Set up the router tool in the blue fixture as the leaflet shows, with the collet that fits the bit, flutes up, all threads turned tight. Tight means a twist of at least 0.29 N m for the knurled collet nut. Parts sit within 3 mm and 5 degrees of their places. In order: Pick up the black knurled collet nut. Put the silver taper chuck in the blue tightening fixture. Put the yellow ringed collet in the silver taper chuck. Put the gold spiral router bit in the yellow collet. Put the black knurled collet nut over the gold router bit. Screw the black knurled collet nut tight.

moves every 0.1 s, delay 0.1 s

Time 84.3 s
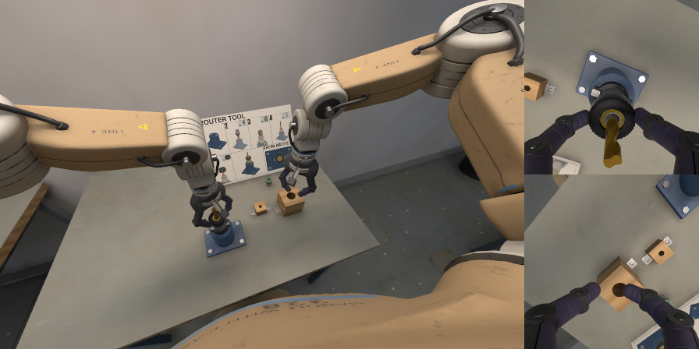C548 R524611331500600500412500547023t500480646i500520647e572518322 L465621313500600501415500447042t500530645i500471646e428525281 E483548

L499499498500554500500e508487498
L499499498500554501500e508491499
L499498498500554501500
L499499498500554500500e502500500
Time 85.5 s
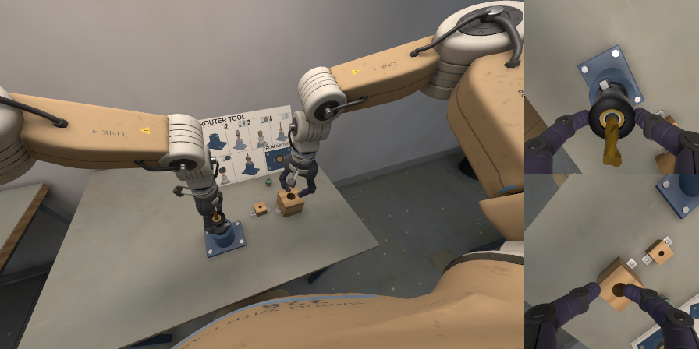C548 R524612331500600500412500547023t500480646i500520647e572518322 L464622312500600500529500596042t500530645i500472646e430522280 E483548

L499499498501555500500e500500500
L499499498500554500500e502503501
L499499498500553500500e501504501
L499499498500555500500e500504501
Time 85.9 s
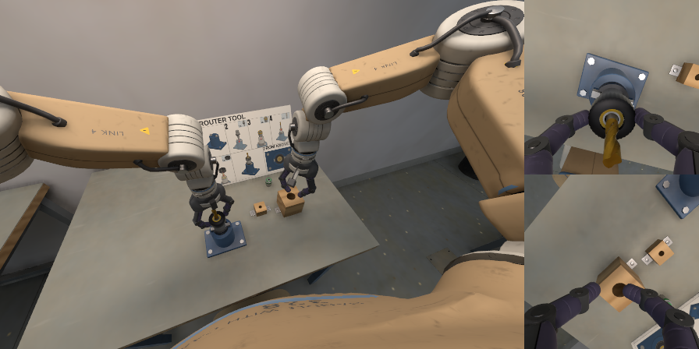C548 R524612331500600500412500547023t500480646i500520647e572518322 L464622313500600500590500545042t500530645i500471646e430522280 E483548

L499499498500554500500e502503501
L500499498500554500500e501501500
L500499498500553500500e501501500
L499499498500551500500t500474491i500537484
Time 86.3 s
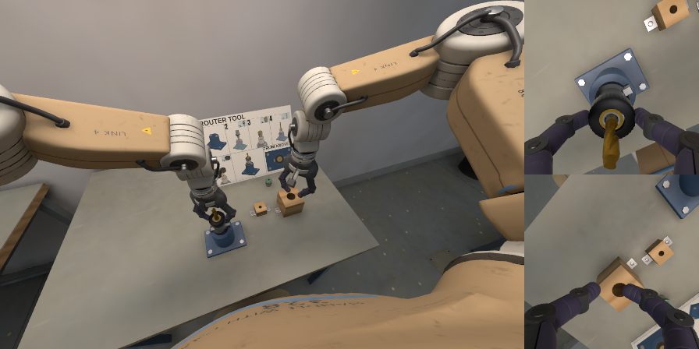C548 R524612331500600500412500547023t500480646i500520647e572518322 L464622313499600500590501457042t500530645i500471646e430522280 E483548

L499499498500531500500t500491498i500514497
L499498498500512500500t500501500i500499500
Lt500503500i500497500
Lt500505500i500496500
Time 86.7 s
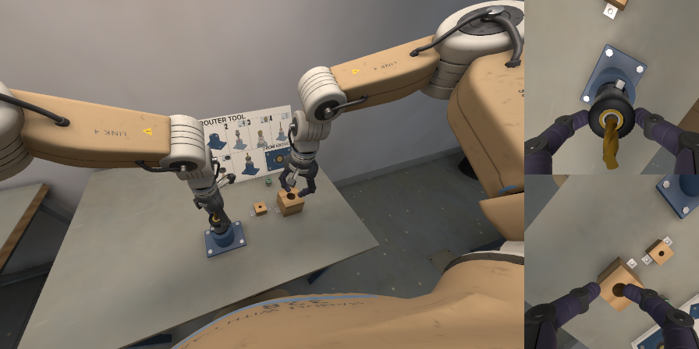C548 R524612331500600500412500547023t500480646i500520647e571518322 L464622313499600500575501433047t500532646i500469646e431521280 E483548

Lt500507500i500494500
hold
Lt500502500
hold
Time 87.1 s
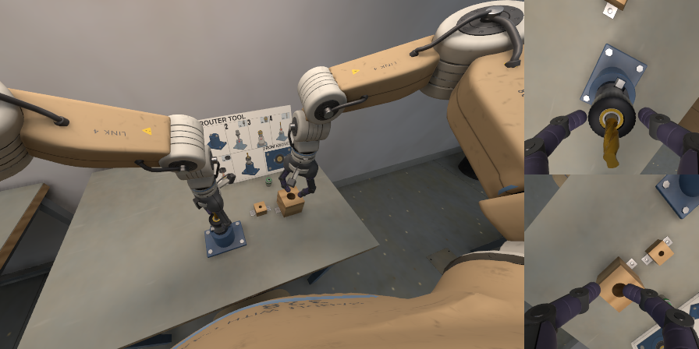C548 R524612331500600500412500547023t500480646i500520647e572518322 L464622313499600500575500434058t500538646i500464646e431521280 E483548

hold
L500499499500476500500
L500499498501451499500
L499499498501442499500
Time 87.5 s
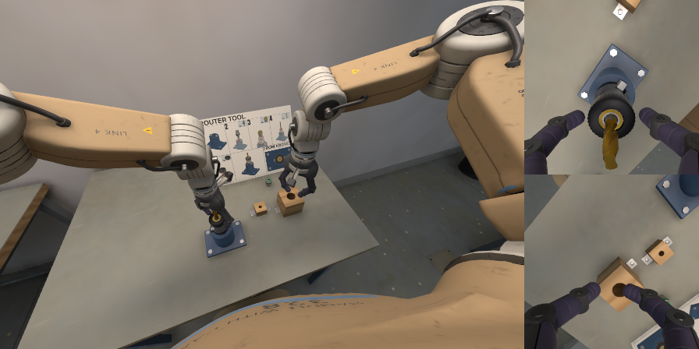C548 R524612331500600500412500547023t500480646i500520647e571518322 L465622313500600500593500464058t500538646i500463646e429523280 E483548

L498499498500441500500
L499499499500440500500
L500499498500441500500
L500499498500440500500
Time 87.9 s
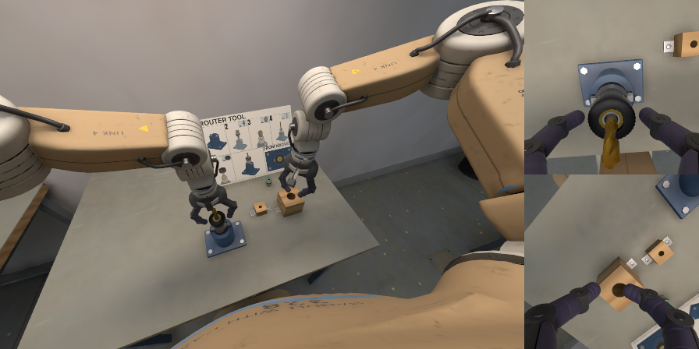C548 R524612331500600500412500547023t500480646i500520647e572518322 L464622313500600500587500550058t500538646i500463646e427529281 E483548

L500499498500441500500e500508501
L500499498500440500500e502501500
L499498498500441500500e502499500
L499498498500441500500e501500500
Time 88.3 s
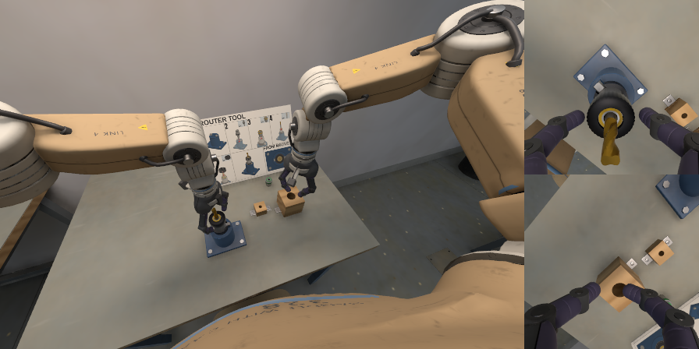C548 R524611331500600500412500547023t500480646i500520647e572518322 L465621313500600500517500599058t500538646i500463646e426530281 E483548

L499499498500441500500e502500500
L499499498500440500500e502500500
L500498499501440500500
L500499498501440500500e500504501
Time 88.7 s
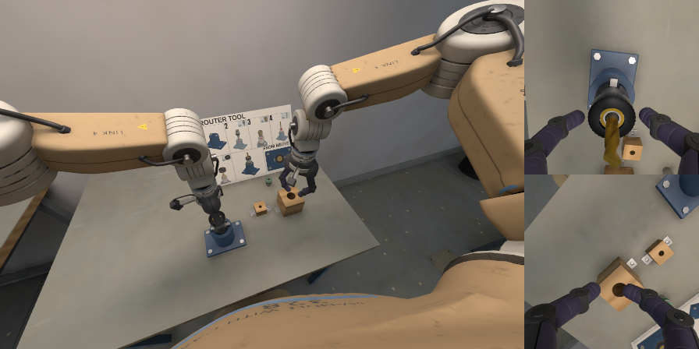C548 R524611331500600500412500547023t500480646i500520647e572518322 L465621313500600501435499576058t500538646i500463646e426531281 E483548

L499500498500440500500e502498500
L499499498500440499500e501500500
L499498498500441500500e500501500
L499498498500440500500e503498500
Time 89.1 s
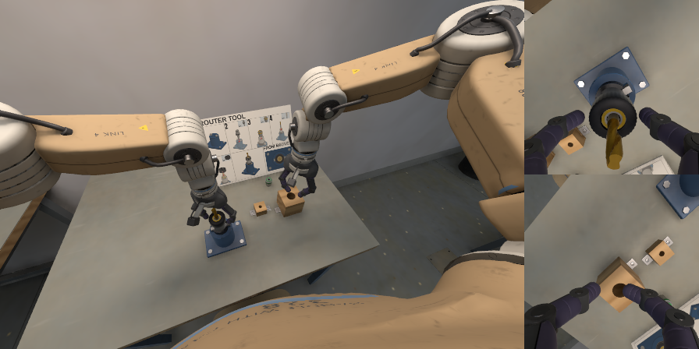C548 R524611331500600500412500547023t500480646i500520647e572518322 L465622313500600500400500497058t500538646i500463646e426531281 E483548

L499499499500440500500e501499500
L499499498500441499500e500501500
L499499498500441499500e500500500
L499498498501440500500
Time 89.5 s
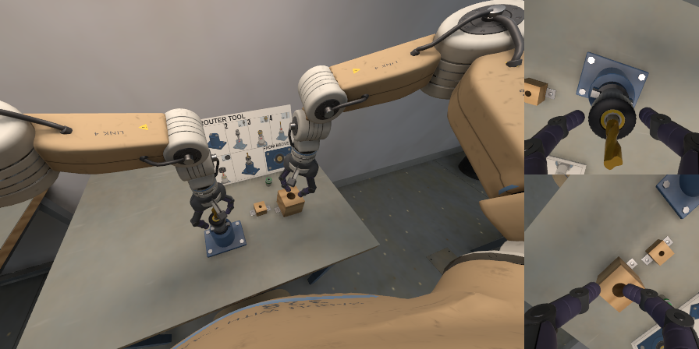C548 R524611331500600500412500547023t500480646i500520647e572518322 L464622313500600500440500420058t500538646i500463646e426530281 E483548

L500499498501445500500t500494500i500506500e500505501
L499499498500466500500t500497500i500504500
Lt500487498i500520496
L499499498500498500500t500496500i500505500
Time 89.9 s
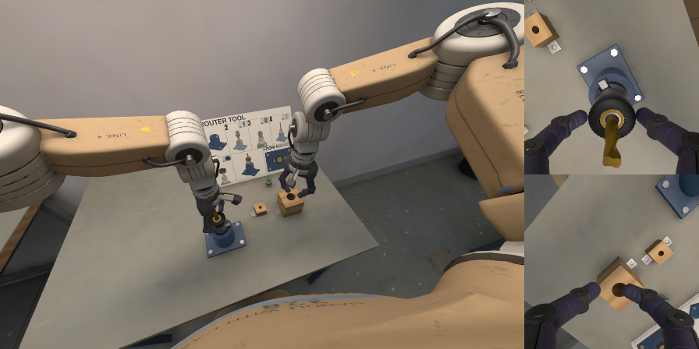C548 R524613331500600500412500547023t500480646i500520647e571519322 L465623313500600500488500401047t500533645i500469646e426533281 E483548

Lt500500501i500501500
Lt500487497i500520495
Lt500474491i500538485
Lt500467486i500547476
Lt500468487i500546477
Lt500467487i500547476
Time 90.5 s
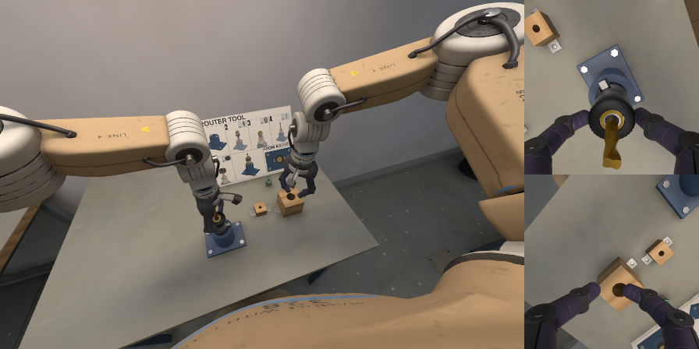C548 R524612331500600500412500547023t500480646i500520647e571519322 L465623313500600500488500401042t500530645i500471646e426533281 E483548

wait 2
L499499498500522500500e503492499
L499499498500544500500
L498498498500553500500
L498498498500552500500
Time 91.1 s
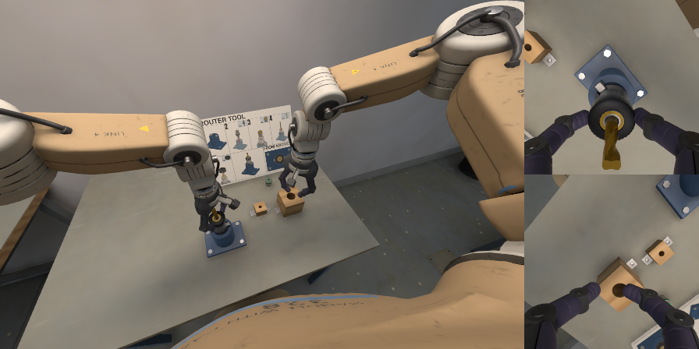C548 R524611331500600500412500547023t500480646i500520647e571518322 L465622313500600500450500413042t500530645i500471646e427528281 E483548

L498499498500554500500
L498499498500554500500e508487498
L498499498500553501500
L498498498500554501500e506493499
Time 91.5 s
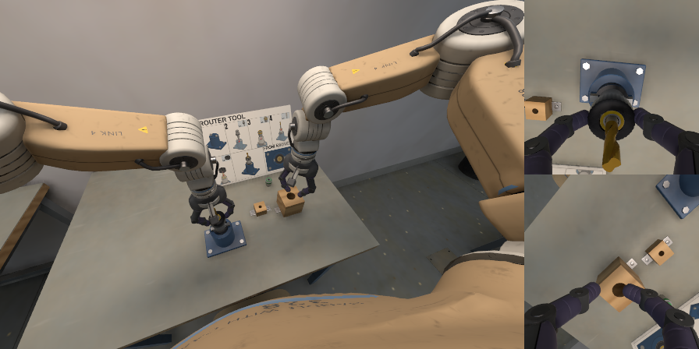C548 R524612331500600500412500547023t500480646i500520647e571518322 L464622312500600500403500474042t500529645i500471646e429523280 E483548

L498498499500553500500e501500500
L498499499500553500500
L499499499500553500500e502500500
L499498499500554501500e501503501
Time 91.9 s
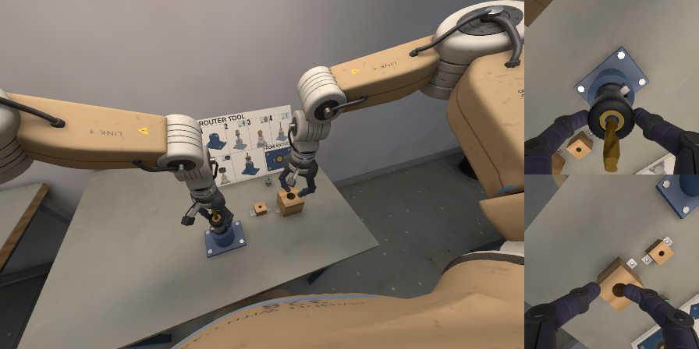C548 R524612331500600500412500547023t500480646i500520647e571518322 L464622312500600500413500549042t500529645i500471646e429522280 E483548

L499498499500554501500e501504501
L499499499500553500500
L499499499500552500500e501500500
L499498499501553500500e499501500
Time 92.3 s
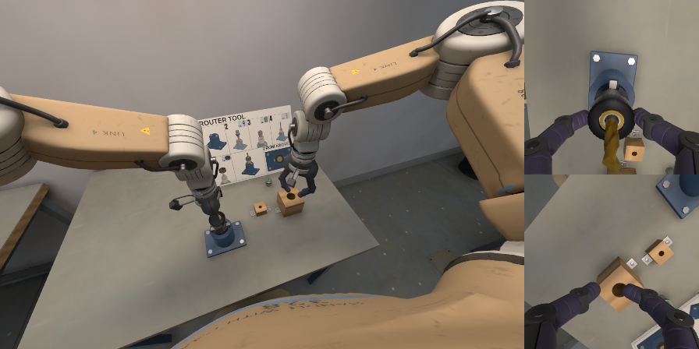C548 R524612331500600500412500547023t500480646i500520647e571518322 L464622313500600500484500599042t500530645i500471646e430522280 E483548

L499499499501552500500e499501500
L499499499500554500500e502504501
L499498499500553500500
L499499498500552500500e502500500
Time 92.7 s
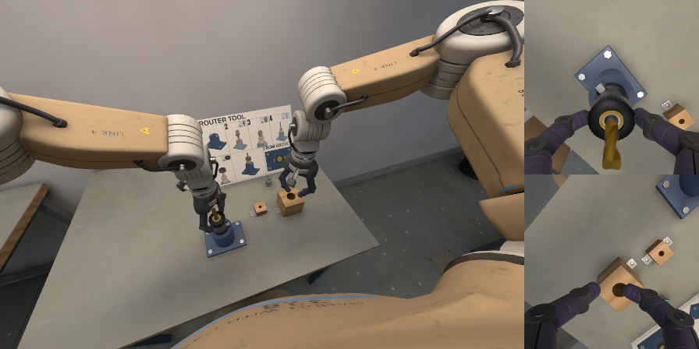C548 R524612331500600500412500547023t500480646i500520647e571518322 L464622313500600500558500581042t500530645i500471646e430522280 E483548

L499499498501552500500e500503501
L499498498500553500500e500504501
L499499498500554500500
L500499498500553500500e502501500
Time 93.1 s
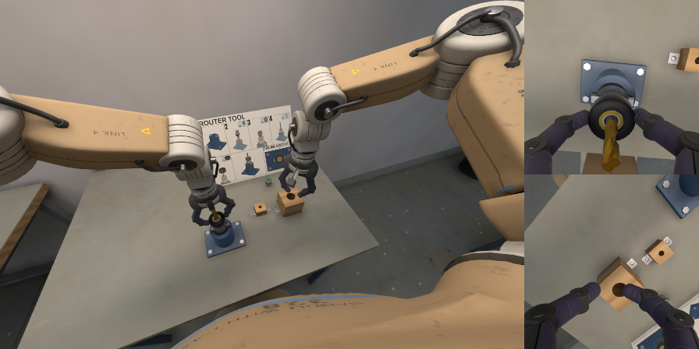C548 R524612331500600500412500547023t500480646i500520647e571518322 L464622313500600500596500526042t500530645i500471646e430522280 E483548

L499498498500553500500e500504501
L499499498500551500500
L499499498500539500500
L499499497500527500500
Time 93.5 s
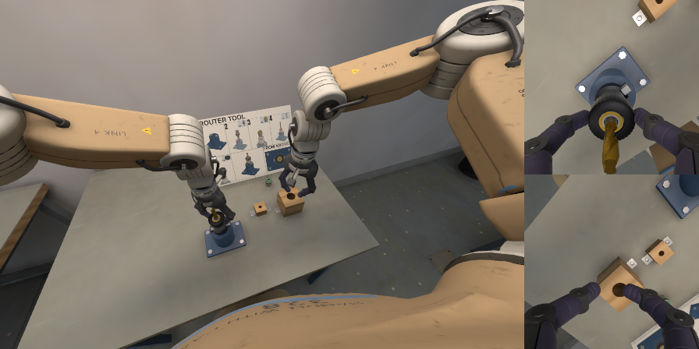C548 R524612331500600500412500547023t500480646i500520647e571518321 L464622313500600500586500450042t500530645i500471646e431521280 E483548

L498499497500515500500
hold
hold
hold
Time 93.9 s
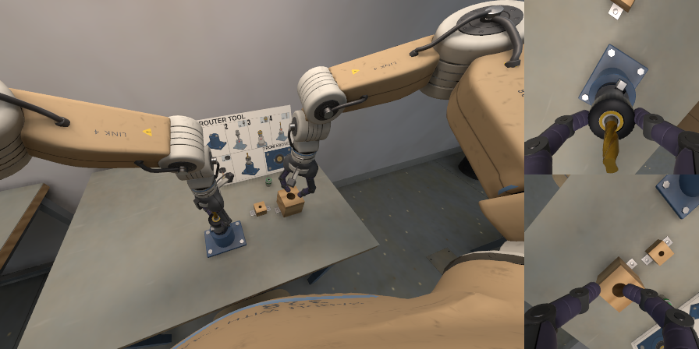C548 R524612331500600500412500547023t500480646i500520647e571518322 L464622313500600500579500439042t500530645i500471646e431521280 E483548

L499499499500516500500
L499499499500529500500
L500499499500523500500
L499498499501510500500
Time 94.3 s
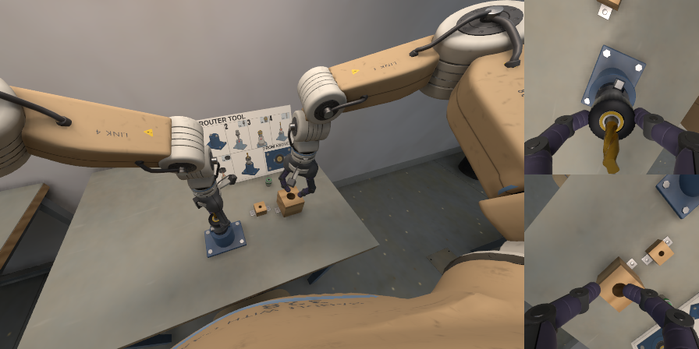C548 R524612331500600500412500547023t500480646i500520647e571518322 L464622313500600500563500422042t500530645i500471646e433519279 E483548

L499498499
hold
Lt500475492i500537485
Lt500491498i500514497
Lt500501500i500499500
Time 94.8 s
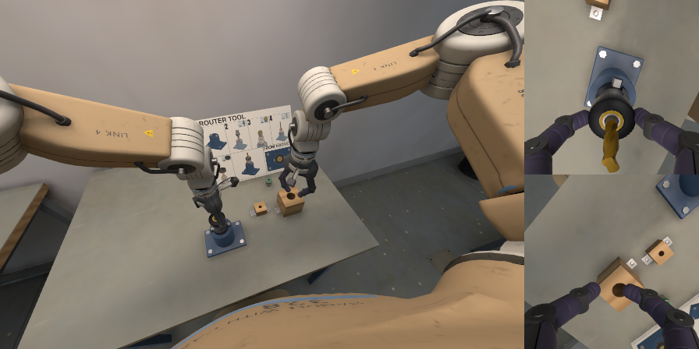C548 R524612331500600500412500547023t500480646i500520647e571518322 L464622313500600500560501420043t500530645i500471646e433519279 E483548

Lt500503500i500497500
L499499498t500504500i500495500
Lt500510500i500489500
Lt500510500
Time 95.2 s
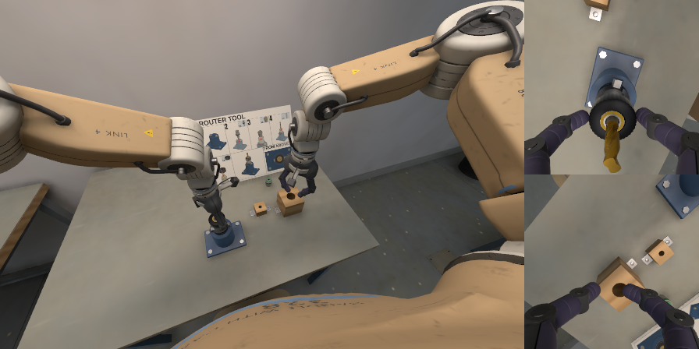C548 R524612331500600500412500547023t500480646i500520647e571518322 L464622313500600501559501419054t500536646i500465646e433519279 E483548

Lt500506500i500493500
Lt500501500i500498500
hold
L499496498
L496484496500498500500
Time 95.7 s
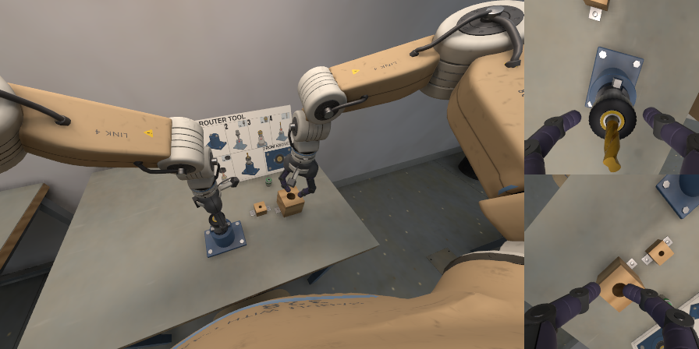C548 R524612331500600500412500547023t500480646i500520647e572518322 L464622313500600501559501419066t500542646i500459646e433518279 E483548

L490470493500497500500e486482494
L479466486500497500500
L468467480499497500500
L462469476499496500500
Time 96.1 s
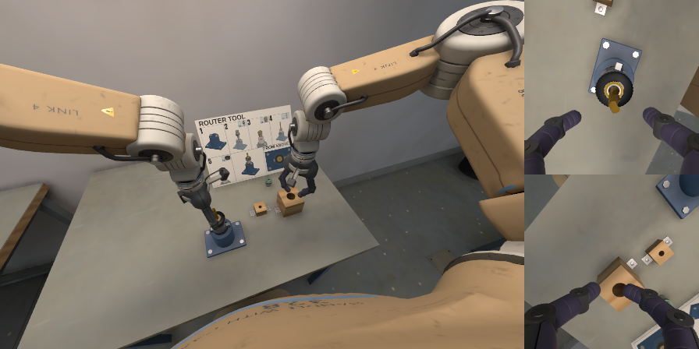C548 R524612331500600500412500547023t500480646i500520647e571518322 L454607307500600501563501423066t500542646i500459646e422508274 E483548

L460470475499496500500
L463473477499497500500
L466475479499497500500
L474480483499496500500
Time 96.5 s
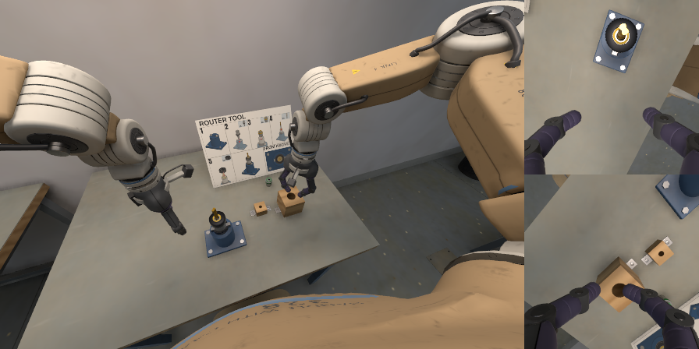C548 R524612331500600500412500547023t500480646i500520647e572518322 L441597299500600501567501425066t500542646i500459646e406499264 E483548

L482486487499497500500
L491493493
L497497497499499501500
hold
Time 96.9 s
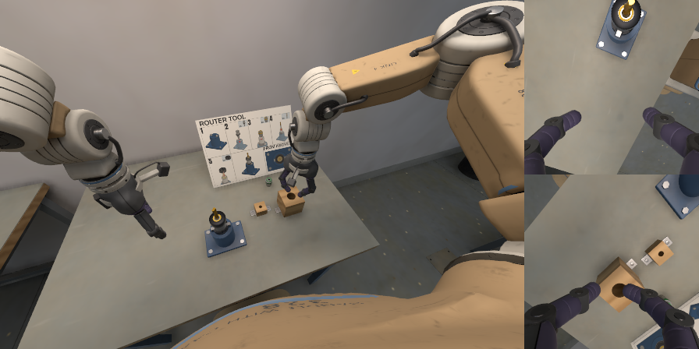C548 R524612331500600500412500547023t500480646i500520647e572518322 L436594296500600500569500427066t500542646i500459646e402496260 E483548

hold
L500499498
hold
hold
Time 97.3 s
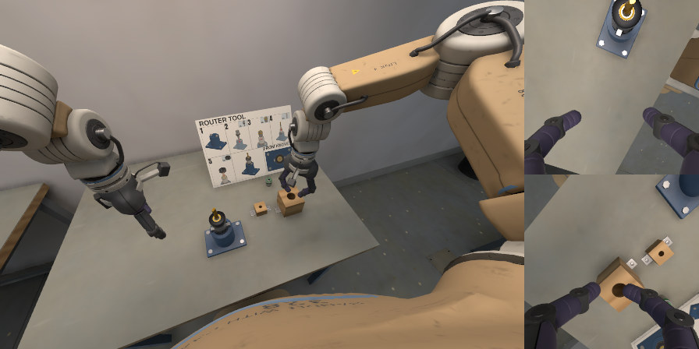C548 R524612331500600500412500547023t500480646i500520647e572518322 L436594296500600500569500428066t500542646i500459646e402496260 E483548

hold
hold
hold
hold
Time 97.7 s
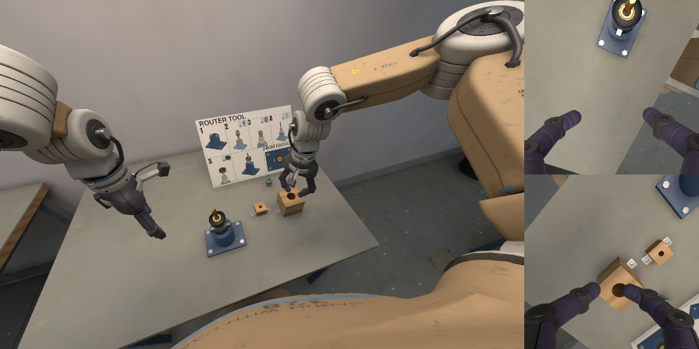C548 R524612331500600500412500547023t500480646i500520647e572518322 L436594296500600500569500428066t500542646i500459646e402496260 E483548

hold
hold
hold
hold
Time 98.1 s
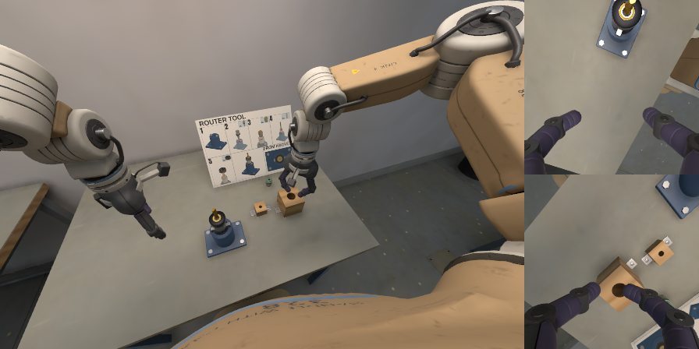C548 R524612331500600500412500547023t500480646i500520647e572518322 L436594296500600500569500428066t500542646i500459646e402496260 E483548

done
